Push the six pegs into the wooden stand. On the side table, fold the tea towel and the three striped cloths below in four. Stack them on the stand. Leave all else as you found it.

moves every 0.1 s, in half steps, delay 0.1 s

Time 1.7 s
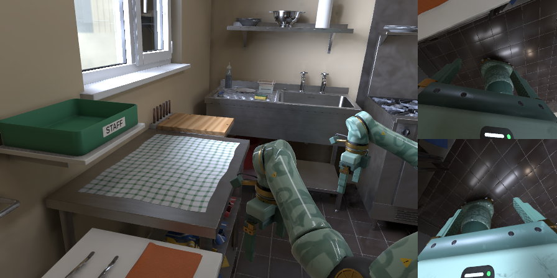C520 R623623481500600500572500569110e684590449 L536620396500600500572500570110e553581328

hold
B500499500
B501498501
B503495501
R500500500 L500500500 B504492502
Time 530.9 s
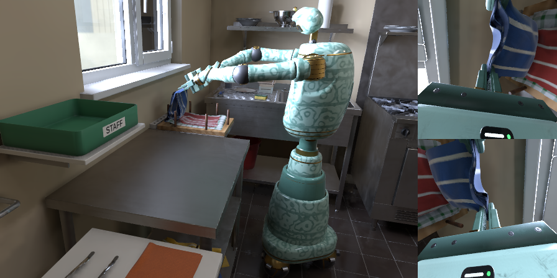C520 R468582712413550506451413504007e575533742 L460585685421550536545587480005e541548603

R541532486 L539532488
R537526488500500497500 L535524489499500499500
R528518491 L528518491498500496500
R522512494 L521514492
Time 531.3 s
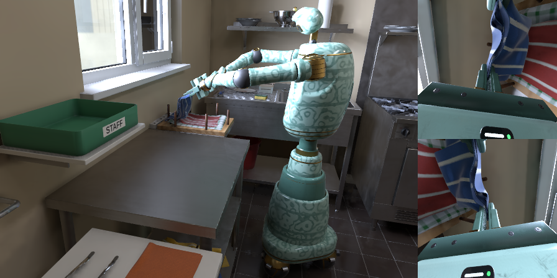C520 R476590709414551506449414504007e577536747 L469592682421551536546586479005e541551597

R514506497 L511506497
hold
L501498499
hold
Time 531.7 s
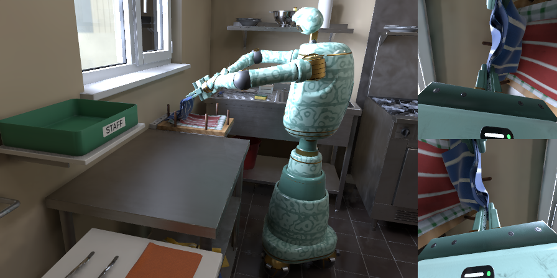C520 R479591708414551506449414504007e578537748 L471594681422552535547586479005e541552596

hold
hold
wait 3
R511500497 L511498497
R522500494 L522500494
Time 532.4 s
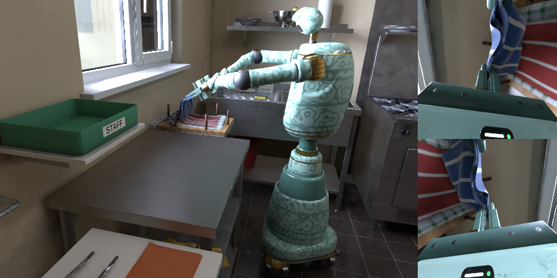C520 R479591708415552506449414504007e578537748 L471594681422552535547586479005e541552595

R534502488 L534500488
R541502486e504494510 L542502488
R544506486 L544504486
R544508486 L544506486
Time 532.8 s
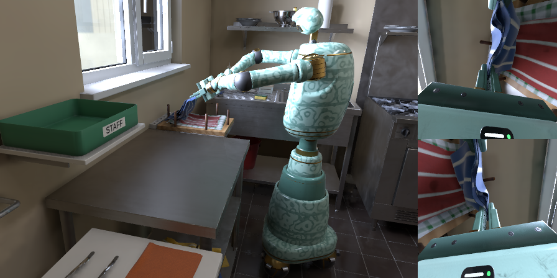C520 R486592706415552506449414504007e579537751 L478594679422552535547586479005e542553591

R541514486 L541512486
R537522488 L537520488499500499500
R534528488500500497500 L532528489
R531532491 L531532491499500499500
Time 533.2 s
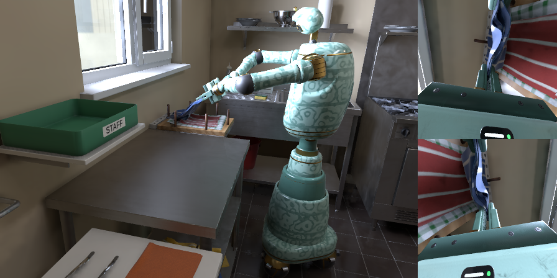C520 R494595703415552506449414504007e580539753 L487597676422552535547585479005e543556586

R530536492 L529534489
R528534491 L527534490499500499500
R528534491e500518497 L527536492e506516494
R528534491499502499500 L527534492
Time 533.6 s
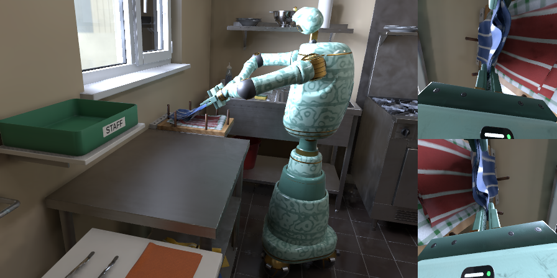C520 R501603701415552506448415504007e581544754 L493604674423553535548585478005e545561584

R528536491 L527534492
R527536492 L525534491
R524534492 L521534492
R520530494 L517528494
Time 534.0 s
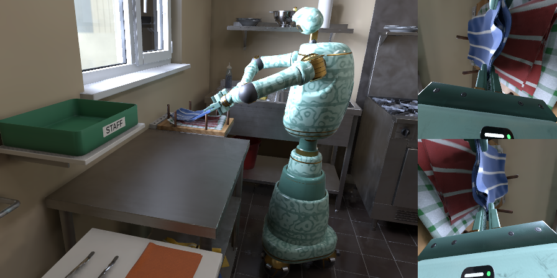C520 R506611699415553507447415505007e581549753 L498612672423553535548585478005e546565583

R514522497 L514522497
R511516497 L510516498
R506508497 L506508500
hold
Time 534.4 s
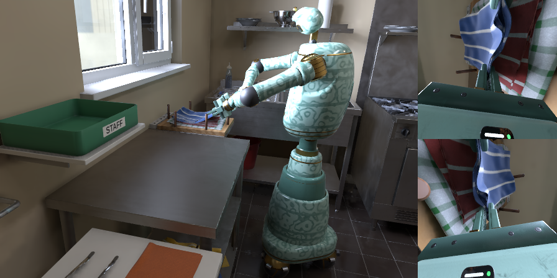C520 R510616698415553507447415505007e582553753 L501617671423553535548585478005e548569582

L501498499
hold
hold
R503502500 L501502499
R504508498 L503508500500500500510
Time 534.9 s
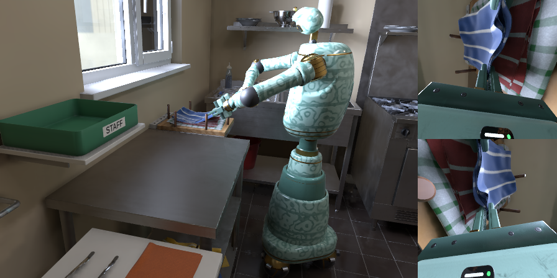C520 R510617698415553507447415505007e582553753 L502617671423553535548585478005e548569582

R506512500 L506512500500500500504
R507514498500500500515 L507514498500500500515
R507510498 L507512498
R504506498 L504506498
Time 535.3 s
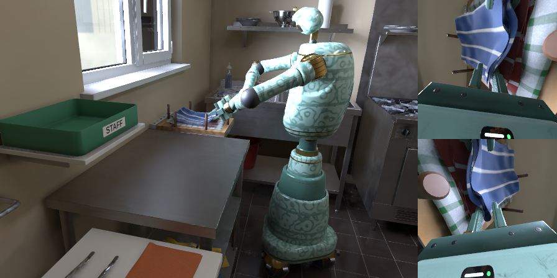C520 R511619698416553507447415505022e582555752 L503620671423553535548585478022e549570582

L501502499
L501500499
hold
hold
R514498497e499496501 L514498497
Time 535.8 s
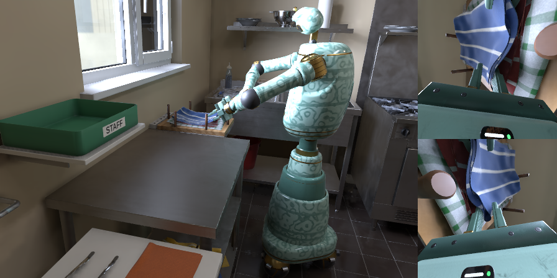C520 R511620698415553507447415505022e582556752 L503621671423553535548585478022e549571582

R530498492 L528498494e503502491
R544496489 L544498489e507506487
R552494489 L552496486e510510484
R556490487 L556490487
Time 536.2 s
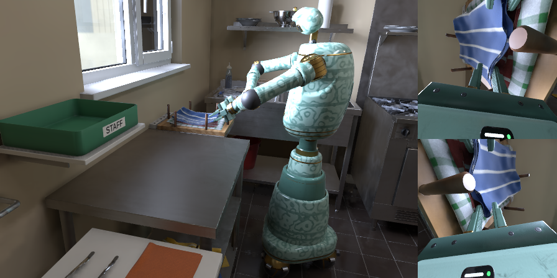C520 R515620696415553506447415505022e583556753 L507621670423553535548585478022e550572580

R553484487 L553484487
R552480486 L553480487
R552478486501500501500 L553478487
R551478488e504508501 L551478488
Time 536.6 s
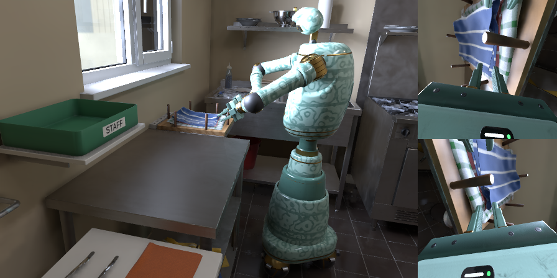C520 R528617693415553506447415505022e585559755 L520618666423553535548585478022e552574577

R549476489 L549478489500500503500
R545478488500500503500 L546478489
R538480489 L539480491e506510497
R530484492 L530484492501500501500
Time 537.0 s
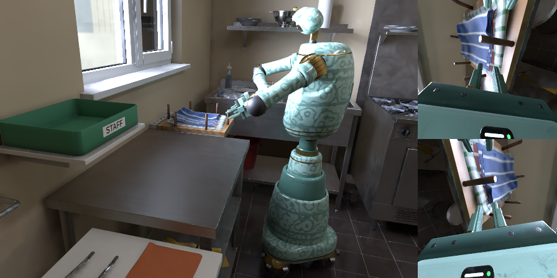C520 R539612691415552506448415504022e587562756 L531613664422552535547585478022e555578574

R521488495 L521488495
R511492497 L511492497
hold
L500500500
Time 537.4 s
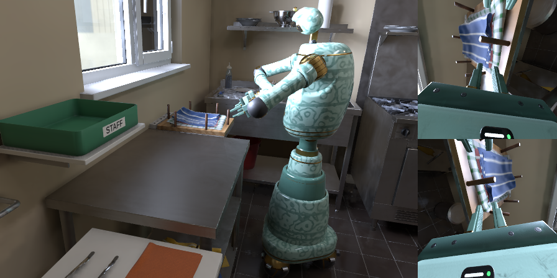C520 R544609689415552506448414504022e588564756 L536610662422552536547586479022e556579574

hold
hold
hold
hold
B499503500
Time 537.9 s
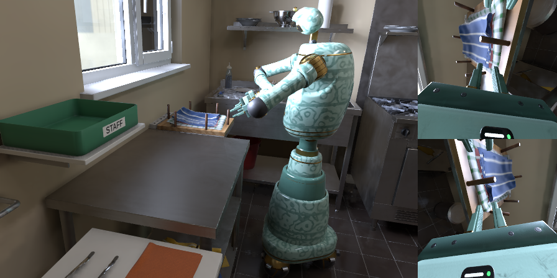C520 R544609689415552507448414504022e588564756 L536610662422552536547586479022e556579574

B498506500
B497509500
B497512500
B496516500
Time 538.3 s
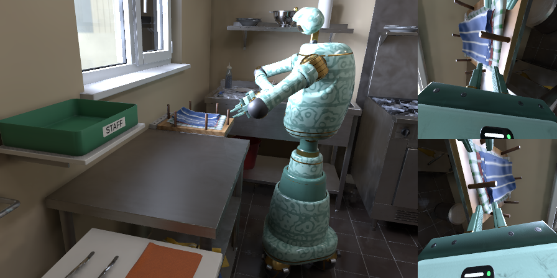C520 R544609686415552506448414504022e588564753 L536610659422552536547586479022e556579571

B494519500
B493521500
B493524501
B492527501
